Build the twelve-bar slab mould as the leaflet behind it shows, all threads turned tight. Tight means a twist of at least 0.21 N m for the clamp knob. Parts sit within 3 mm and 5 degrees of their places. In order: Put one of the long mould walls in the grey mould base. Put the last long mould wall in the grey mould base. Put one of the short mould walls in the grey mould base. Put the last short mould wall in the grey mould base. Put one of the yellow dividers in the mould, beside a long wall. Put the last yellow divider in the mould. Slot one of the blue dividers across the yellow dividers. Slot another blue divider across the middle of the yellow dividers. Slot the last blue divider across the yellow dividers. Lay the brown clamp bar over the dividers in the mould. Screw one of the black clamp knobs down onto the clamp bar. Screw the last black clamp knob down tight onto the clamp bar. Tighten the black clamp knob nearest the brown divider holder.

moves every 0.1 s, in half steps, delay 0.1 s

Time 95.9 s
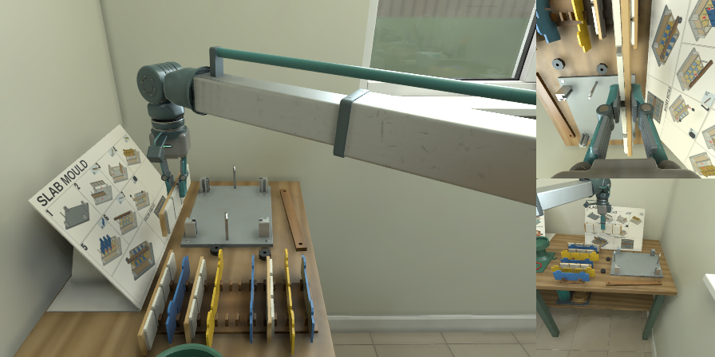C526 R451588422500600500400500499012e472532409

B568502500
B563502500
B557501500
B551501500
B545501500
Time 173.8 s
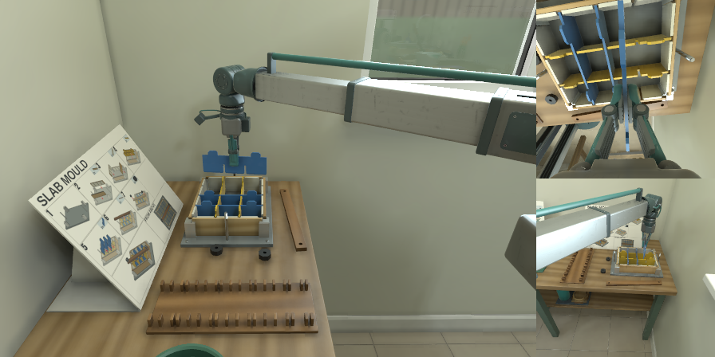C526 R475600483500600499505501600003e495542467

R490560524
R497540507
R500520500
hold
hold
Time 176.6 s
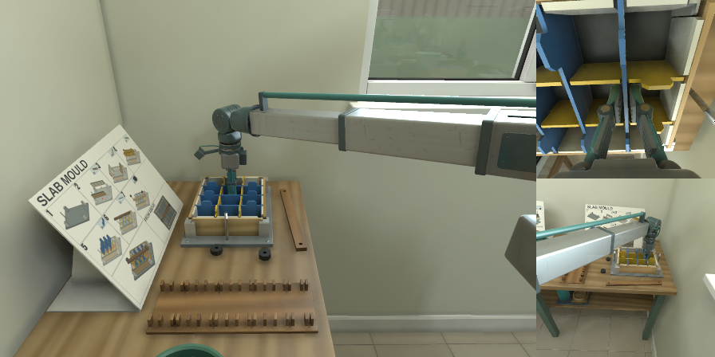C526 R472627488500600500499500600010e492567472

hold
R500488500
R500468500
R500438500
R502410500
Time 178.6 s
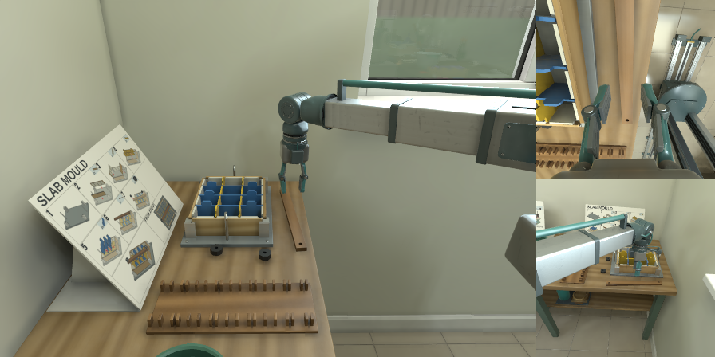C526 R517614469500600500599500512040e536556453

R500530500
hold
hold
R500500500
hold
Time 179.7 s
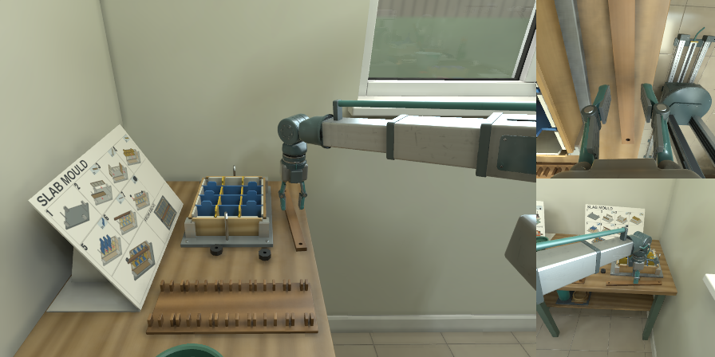C526 R518629469500600500599500511040e536567453

R500538500500500502460
R500524500
hold
hold
hold
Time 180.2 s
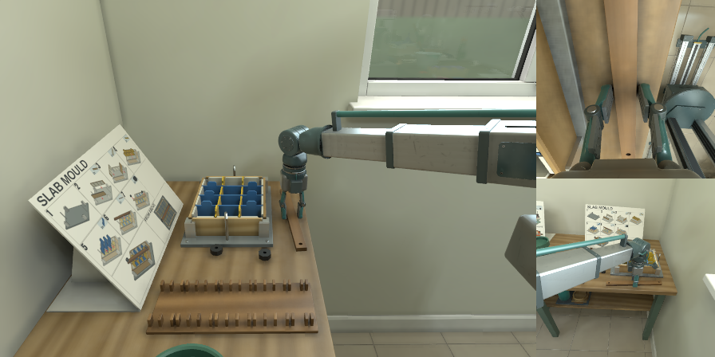C526 R518636469499600500599501511029e536574453

hold
R500496500
R500478500
R500452500
R500418500
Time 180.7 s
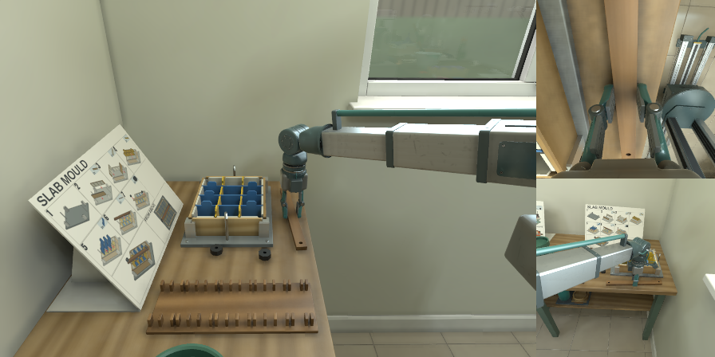C526 R517634469499600500599501511027e536573453

R500390500
R498374500
R492374499
R466394502500502498500
R434420507500504498500
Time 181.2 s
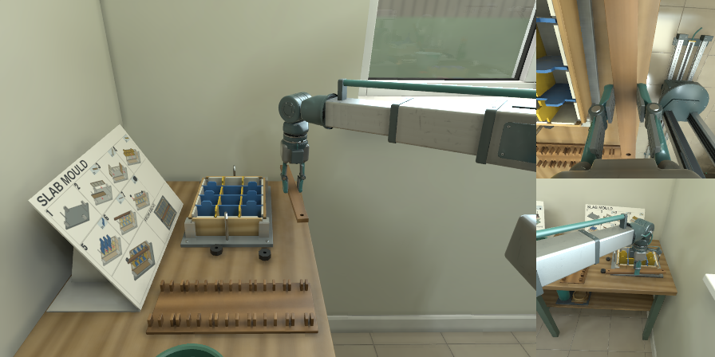C526 R517611469499600500599501511027e536554453

R396454511500506498500
R370478513500506500500
R352494514500508500500
R346500513500508500500
R358504513500508500500
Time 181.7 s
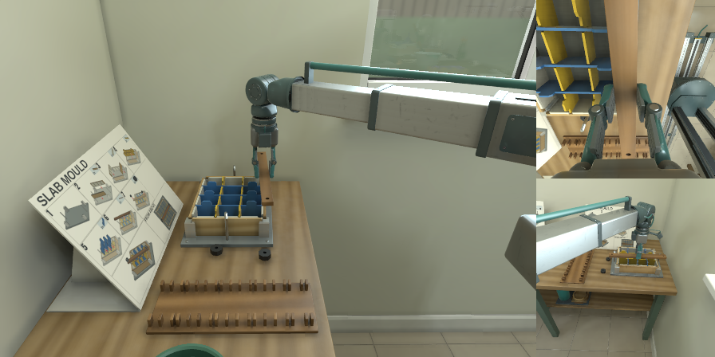C526 R497603471500600500600500507027e517545456

R380510509500508502500
R418522507
R450532504
R478528502
R492518499500500500500
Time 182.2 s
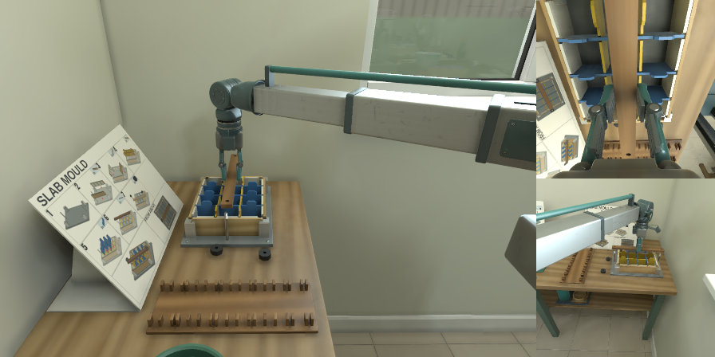C526 R473607473500600500600500502027e494548459

hold
R500500500
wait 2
R500508502500500500506
R500518502
R500526502
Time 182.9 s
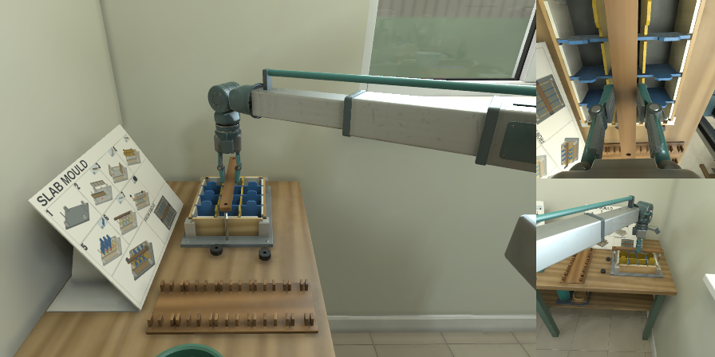C526 R473608473500600500600500502027e493550459

R500528500
R500536500
R500542500
R500540500
R500530500
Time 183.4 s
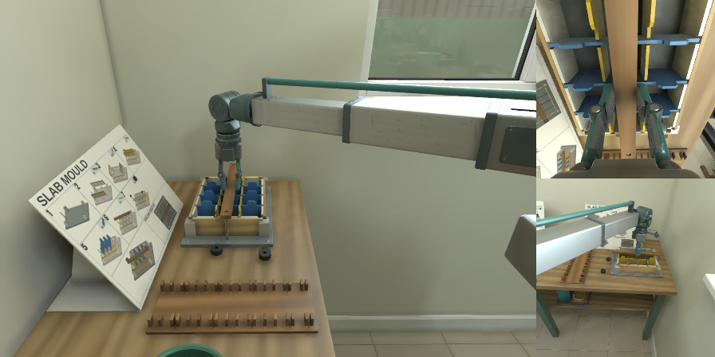C526 R473615473500600500600500502027e493556459

hold
hold
hold
hold
R500502500500500500512
hold
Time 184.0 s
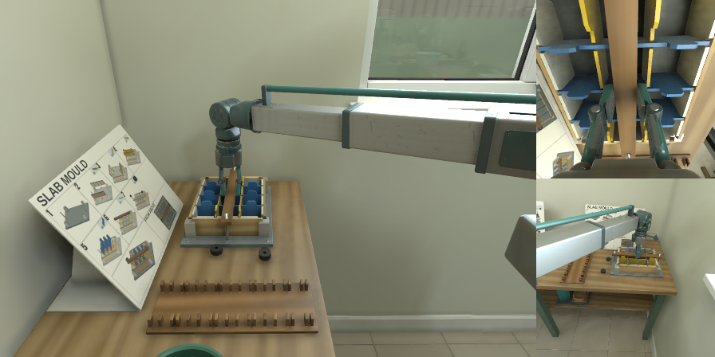C526 R473619473500600500600500502027e493560459

hold
hold
hold
hold
R500488500
R500468500
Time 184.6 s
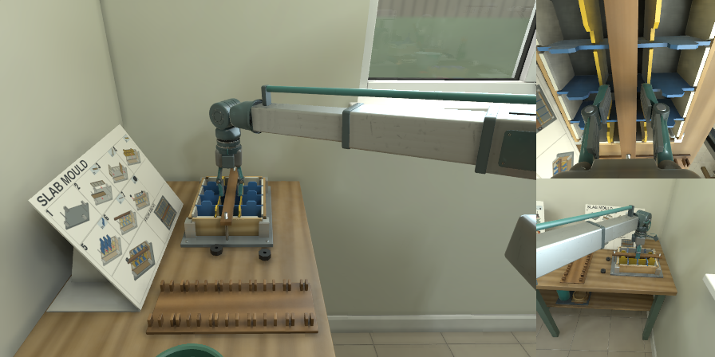C526 R473619473500600500600500502040e493560459

R503444491500494500500
R511424480500482500500
R521426456500460500503
R535446429500434500500
R547472403500410500500
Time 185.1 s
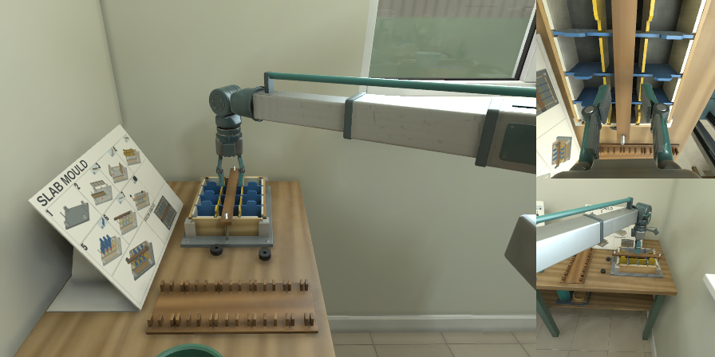C526 R474608470500600500599500511040e495550456

R558490383500390500500
R564498370500378500500
R569500365500370500500
R567500367500372500500
R565500374500378498500
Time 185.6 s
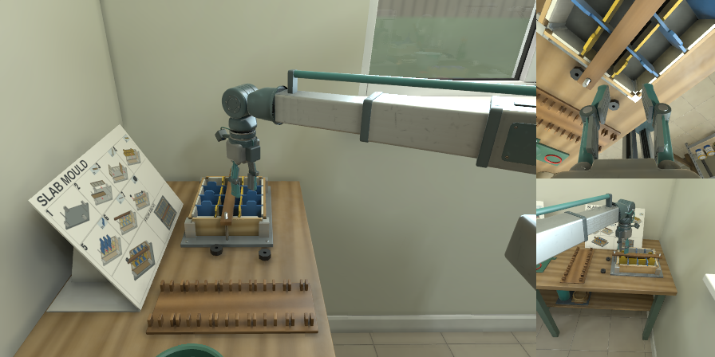C526 R486605447500600500564500577042e507547434

R557510387500392498500
R548528407498410498500
R533554432498434500500
R518578463498462500500
R507586483500482500500
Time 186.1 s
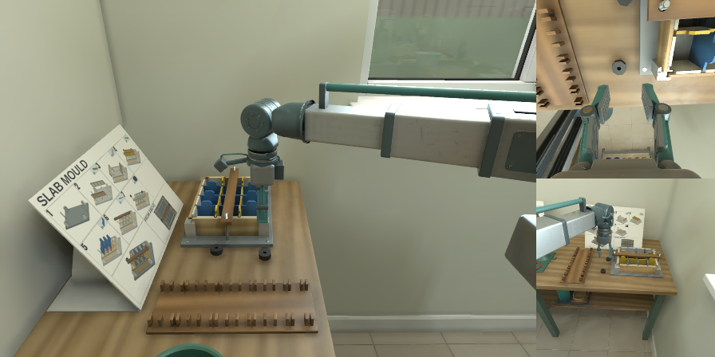C526 R497608425500600500496500600042e520550414

R501578496
R502554500
R500528500
hold
R500502500
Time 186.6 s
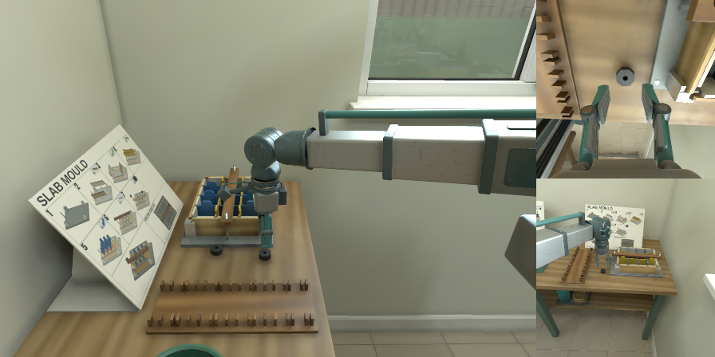C526 R498622423500600500488500599042e521562412

hold
hold
R500520500
R500540500
R498556500500502500500
R498558500
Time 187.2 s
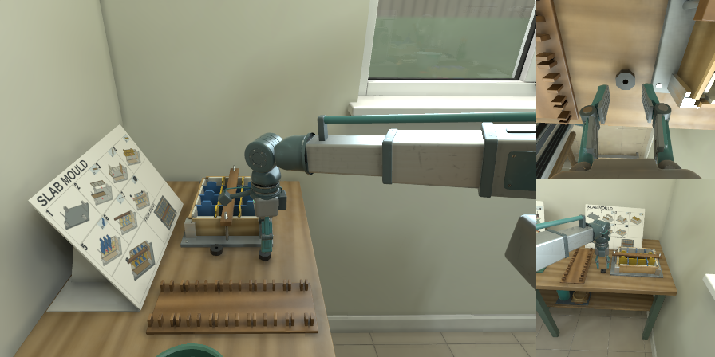C526 R498626423500600500488500599042e521564412

R498550498
R500538498500500500460
R500524500500500500460
R500510500500500500460
hold
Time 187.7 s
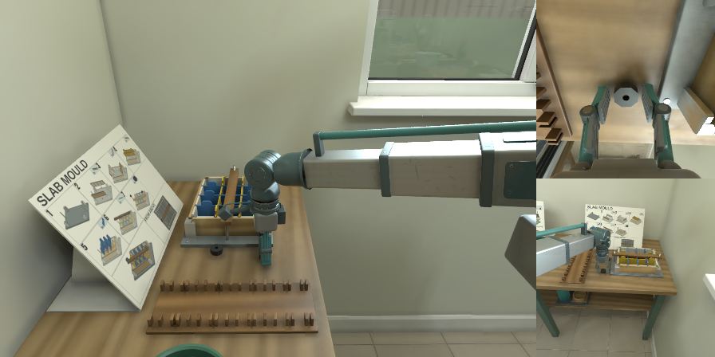C526 R498635423500600500489500599040e520573412

R500500500500500500464
hold
R500496500
R500478500
R500452500
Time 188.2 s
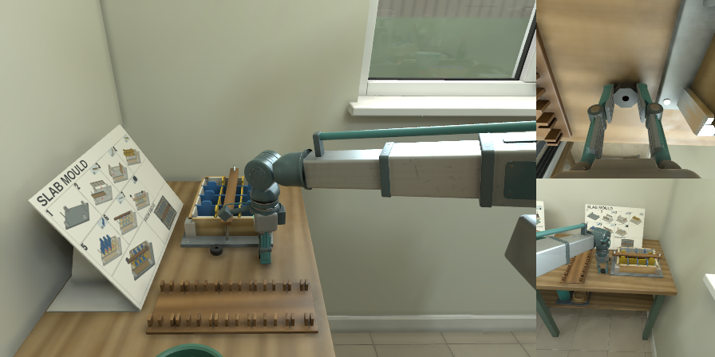C526 R498635423500600500489500599028e520573412

R500416500
R500388500
R498372502500494500500
R495374505500484500500
R485398510500458500500
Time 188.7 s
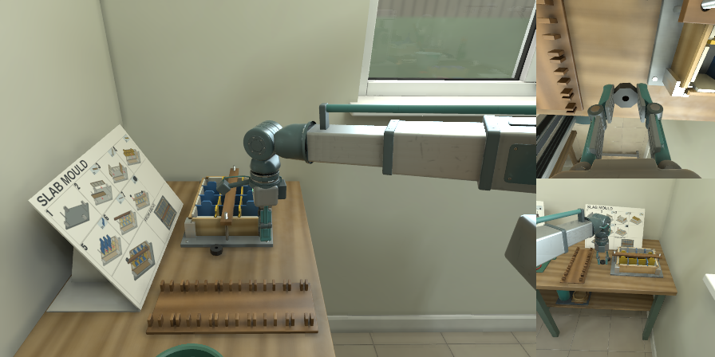C526 R498616423500600500487500599028e520558412

R474428516500432500500
R467458520500412500500
R463478522500402500500
R461490523500396500500
R459496525500390500500
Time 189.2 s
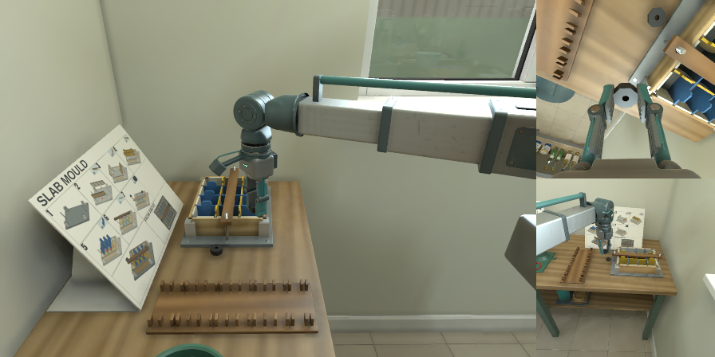C526 R492603426500600500439500579028e516545415

R456500527500382500500
R454500528500374500500
R452500530500368500500
R452500528500368500500
R456500527500378500500
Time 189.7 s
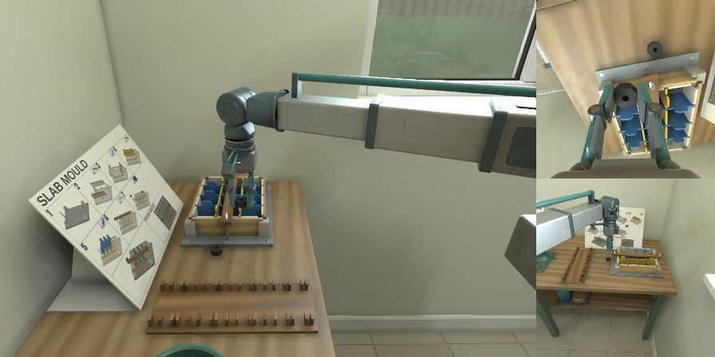C526 R483603432500600500400500504028e506545420

R461502523500392500500
R467506520500408502500
R470512517500418502500
R476522514500436500500
R482530511500452500500
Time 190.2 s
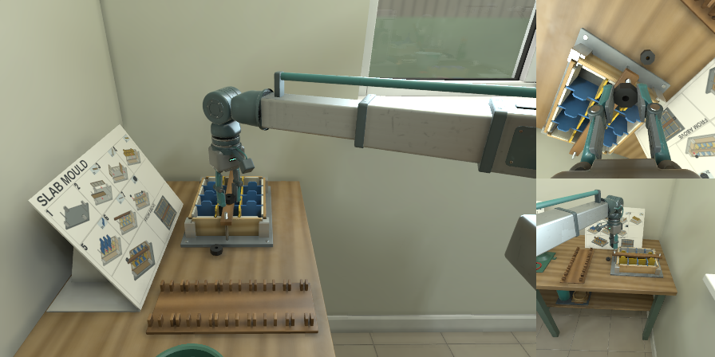C526 R475604436500600500422500437028e498546425

R489526508500472500500
R496516503
hold
hold
R500500500
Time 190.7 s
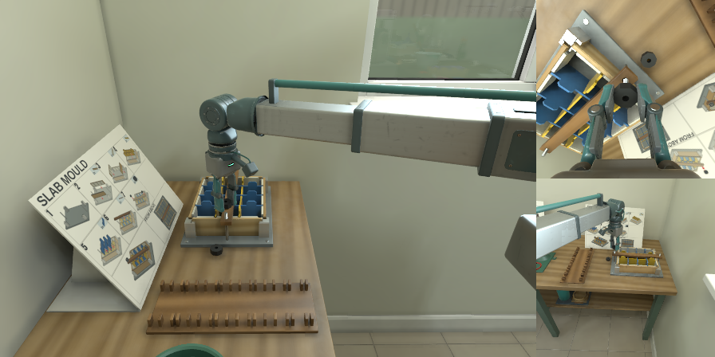C526 R474608437500600500434500425028e496550426

hold
R498504500
R498510502
R498516502500498500500
R498518502
R498520500
R500520500
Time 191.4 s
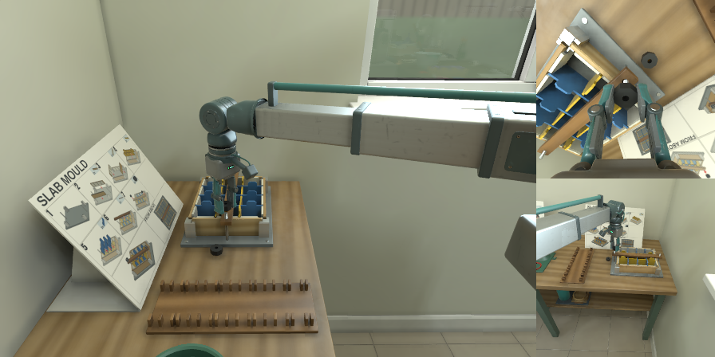C526 R473610438500600500434500424028e496551427

R500522498
R500522500
R500518500
hold
hold
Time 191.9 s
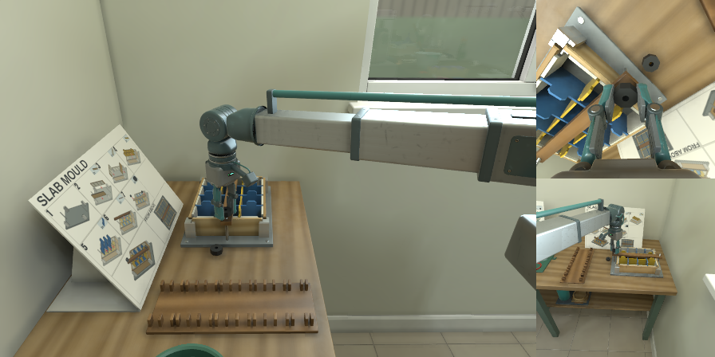C526 R473614438500600500435500424028e496555427

R500502500500534498500
R500502500500568500500
R500502500500608500500
R500502500500634500500
R500502500500648498500
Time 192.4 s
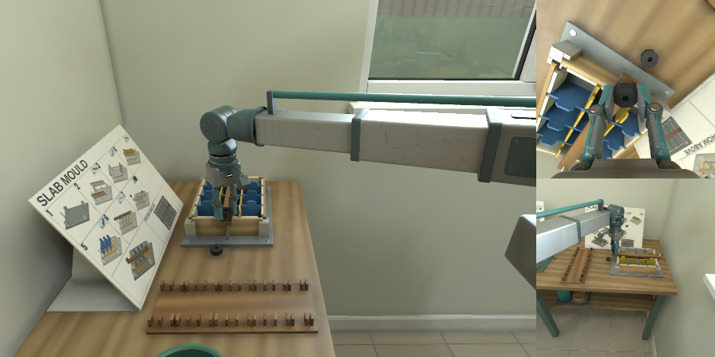C526 R473614438500600500415500447028e496555427

R500502500500654498500
R500502500500656498500
R500502500500656500500
R500502500500656500500
R500502500500656500500
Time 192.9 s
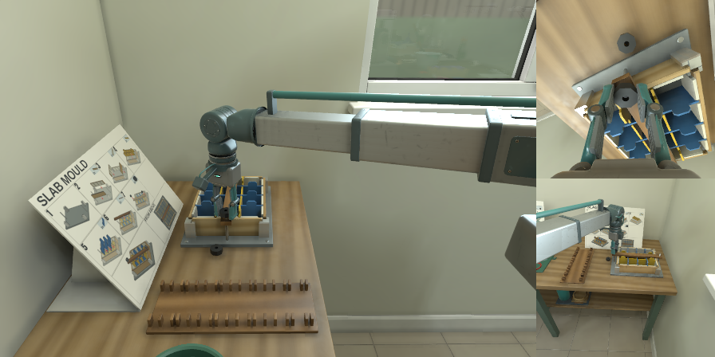C526 R473614438500600500408500540028e496556427

R500502500500654498500
R500502500500654498500
R500502500500654500500
R500502500500656500500
R500502500500656500500
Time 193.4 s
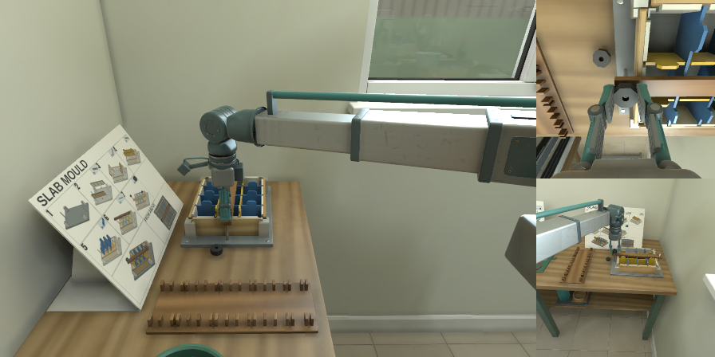C526 R473614438500600500506500600028e496556427

R500502500500656500500
R500502500500656500500
R500502500500656500500
R500502500500654500500
R500502500500654500500
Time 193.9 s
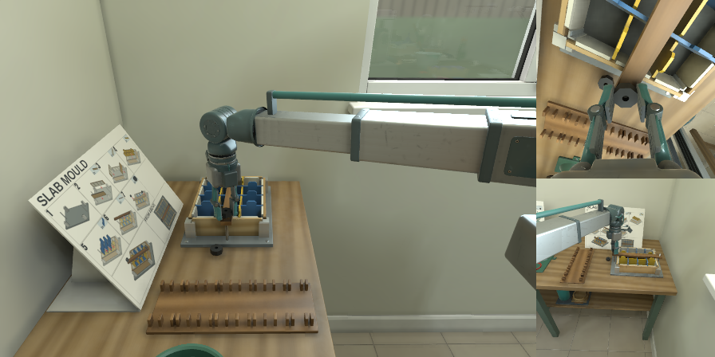C526 R473615438500600500587500549028e496556426

R500502500500654500500
R500502500500656500500
R500502500500656500500
R500502500500656500500
R500502500500656500500
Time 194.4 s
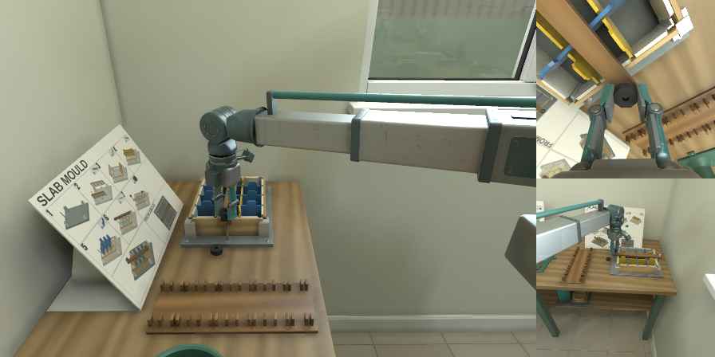C526 R473615438500600500576500435028e496556427

R500502500500650500500
R500502500500624500500
R500502500500590500500
R500502500500552500500
hold
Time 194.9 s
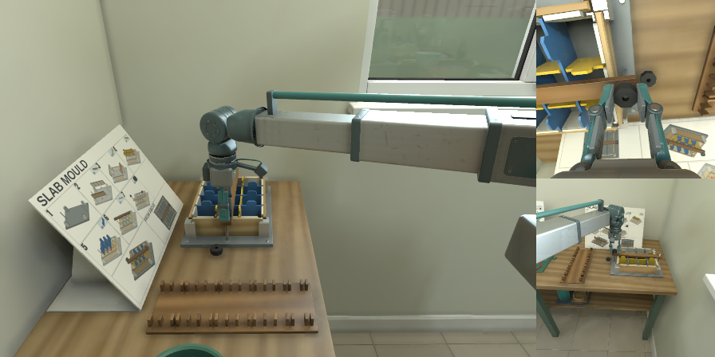C526 R473615438500600500489500401028e496556427

hold
hold
hold
R500500500500496500510
R500500500500484500500
R500500500500446500500
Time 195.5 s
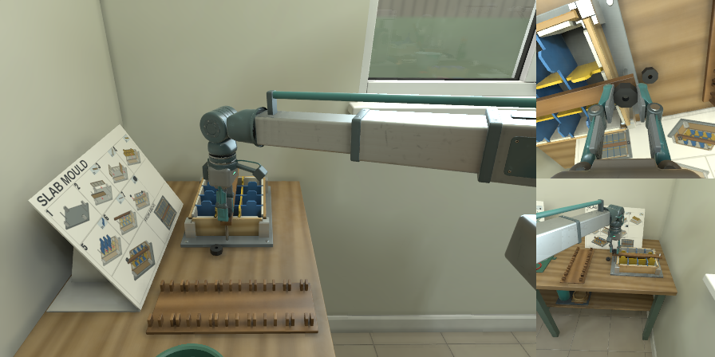C526 R473615438500600500479500402028e496556427

R500498500500402500500
R500498500500368500500
R500500500500352500500
R500500500500348500500
R500500500500346500500
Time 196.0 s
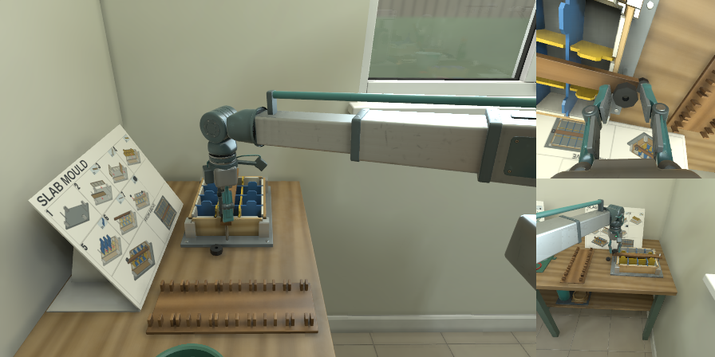C526 R473615438500600500533500405038e496556427

R500500500500346500500
R500500500500346500500
R500500500500346500500
R500500500500344500500
R498500500500344500500
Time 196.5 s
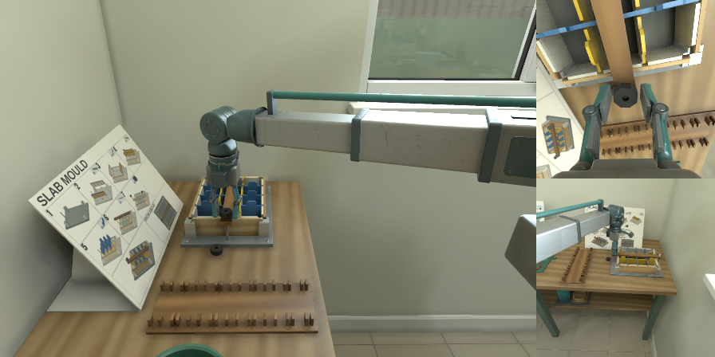C526 R473615438500600500600500497038e496556426

R498500500500344500500
R500500500500346500500
R500500500500346500500
R500500500500346500500
R500500500500344500500
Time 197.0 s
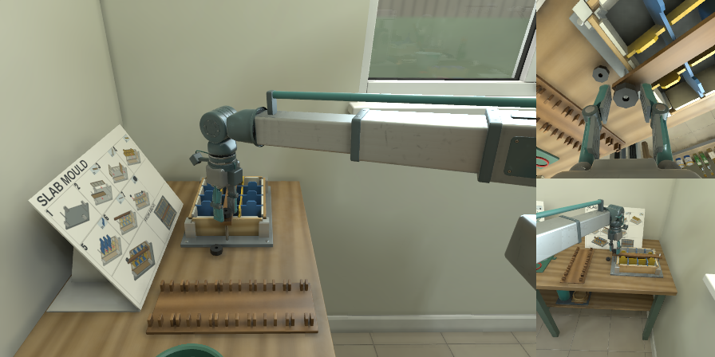C526 R473615438500600500547500588038e496556427

R500500500500344500500
R500500500500344500500
R500500500500346500500
R500500500500346500500
R500500500500346500500
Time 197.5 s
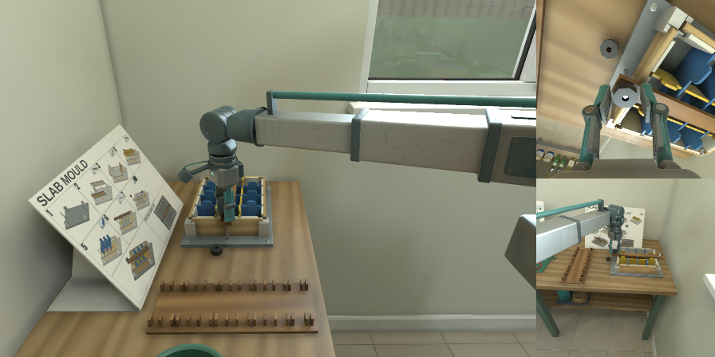C526 R473615438500600500441500581038e496556427

R500500500500344500500
R500500500500344500500
R500500500500350500500
R500500500500376500500
R500500500500410500486
